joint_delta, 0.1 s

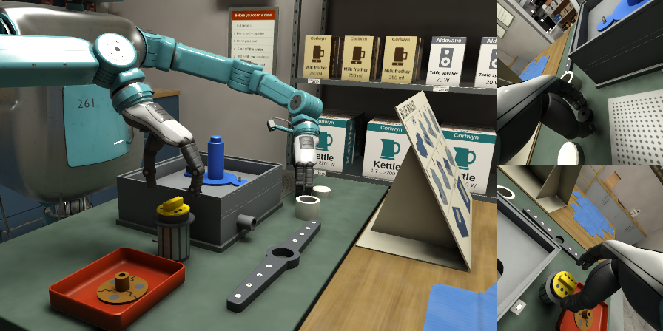R joints 92 53 -86 121 -129 77 -109, 515 -201 131, 0 0 -100, 100 1 0, 68, tips 15 5 124, 23 88 126, 6 88 125. L joints 82 40 -86 72 101 -47 -37, 598 189 22, -1 0 -100, -51 86 0, 37, tips 15 -21 125, 24 -73 126, 6 -73 125. Torso joints 270. Base. Camera 932 -725 348, -45 85 -26, 88 47 3

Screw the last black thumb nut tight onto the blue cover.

Rt500500500i500500500m500500500 L500500500501499501501497t500497500i500503500m500503500 B500500500
